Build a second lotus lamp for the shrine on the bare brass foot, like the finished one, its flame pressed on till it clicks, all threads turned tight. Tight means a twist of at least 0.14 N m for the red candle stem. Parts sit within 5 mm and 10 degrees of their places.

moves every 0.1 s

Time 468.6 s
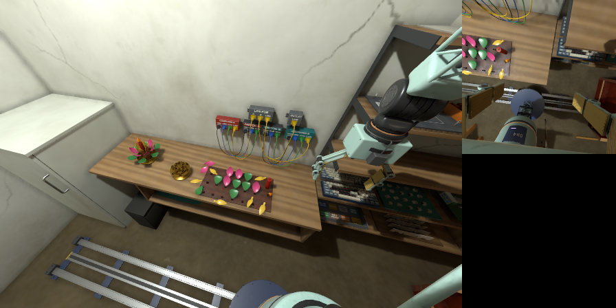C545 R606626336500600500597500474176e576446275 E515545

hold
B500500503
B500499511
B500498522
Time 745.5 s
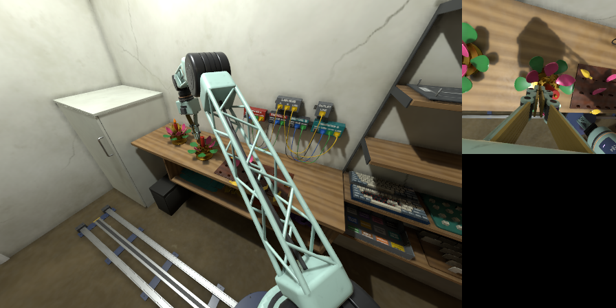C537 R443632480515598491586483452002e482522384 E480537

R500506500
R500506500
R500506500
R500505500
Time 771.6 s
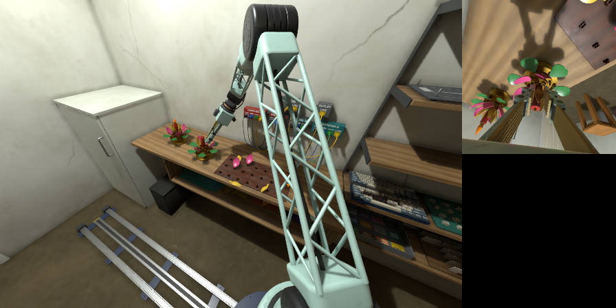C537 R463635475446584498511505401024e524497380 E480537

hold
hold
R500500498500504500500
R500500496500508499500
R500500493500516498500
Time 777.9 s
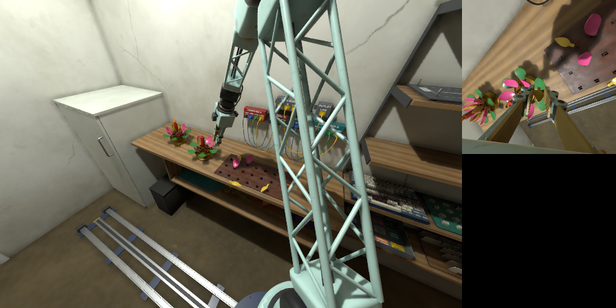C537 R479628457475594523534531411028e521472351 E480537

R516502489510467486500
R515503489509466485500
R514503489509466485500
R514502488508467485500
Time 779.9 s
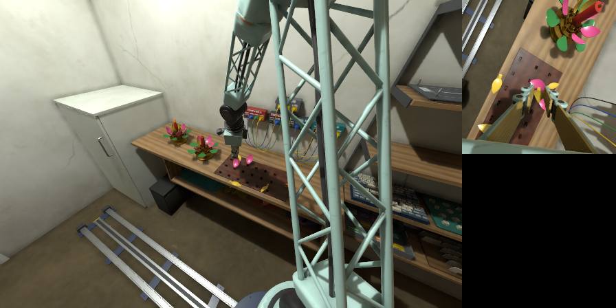C537 R508634432506593538509462592028e522461333 E480537

R516504486498468481500
R516505486497468481500
R517505486497468481500
R518505487496468481500
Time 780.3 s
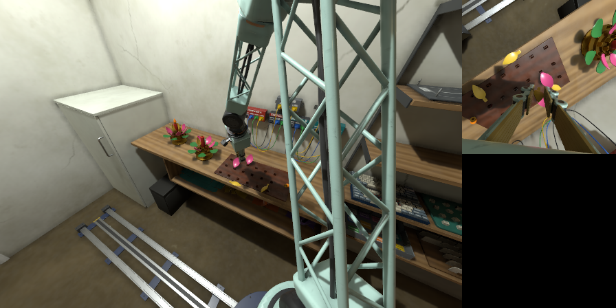C537 R514636426512591539457470585028e523460331 E480537

R519507485496468481500
R520508484496468481500
R524513482495470482500
R526517481495474483500
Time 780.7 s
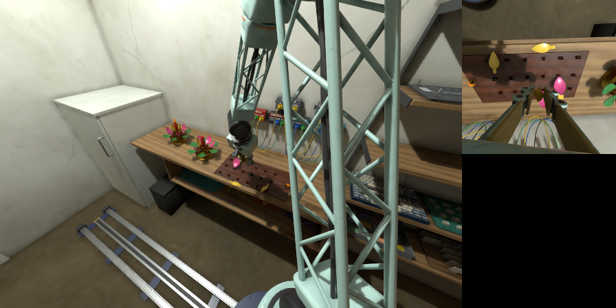C536 R523639419517590541418490556028e524460331 E480537

R521522486496482488500
R513523490498490493500
R506520495
R502514498499499499500
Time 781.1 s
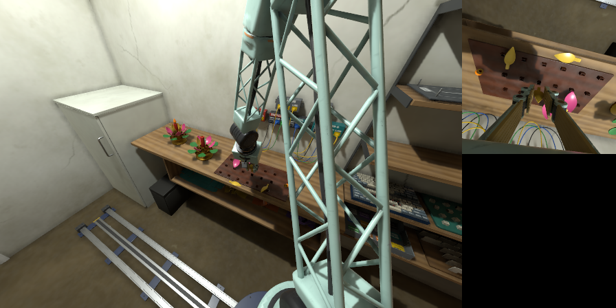C537 R529648415520589541408502540028e523463337 E480537

R500508499
R500505500500500500500
hold
hold
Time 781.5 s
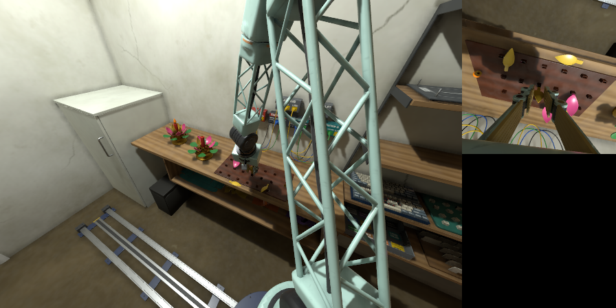C537 R529650415520589541408503540028e523465340 E480537

hold
hold
hold
R501500500499500500500
R502500502497500501500
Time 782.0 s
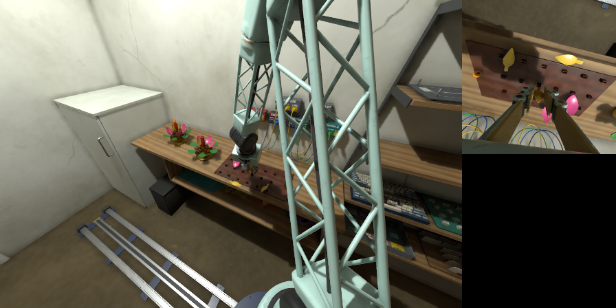C537 R529650415520589540408503540028e523465340 E480537

R502501503496500502500
R501502502497500502500
R500503501
R500504500
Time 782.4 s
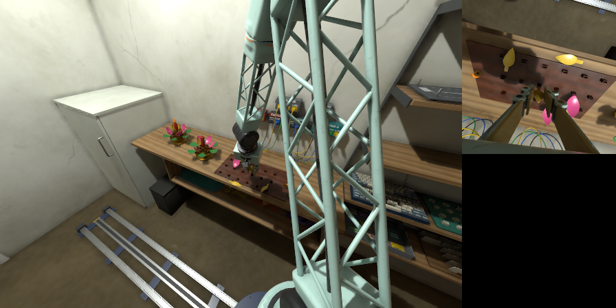C537 R530651415518591537408502540028e525465341 E480537

R500506500
R500506500
R500506500
R500506500
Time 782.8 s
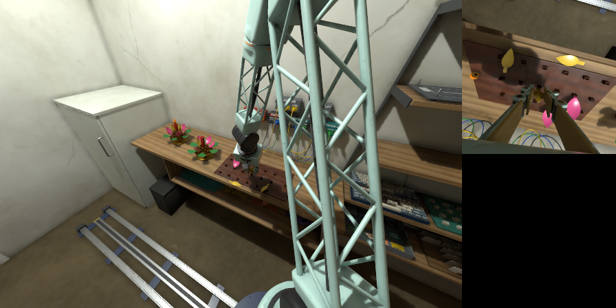C537 R530654415519591537408502540028e524466343 E480537

R500505500
hold
hold
hold
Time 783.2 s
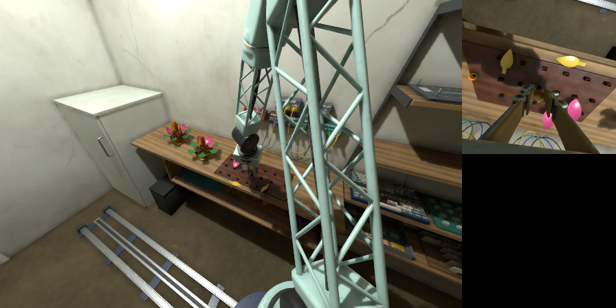C537 R530655415519591537408502540028e524467344 E480537

R499500500500500500510
R499500500500500500505
hold
hold
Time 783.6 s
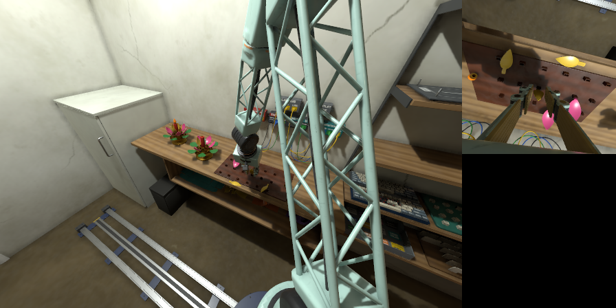C537 R530655415519591537408503540033e524467344 E480537

hold
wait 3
R499495498
R499490496
R498486496500501501500
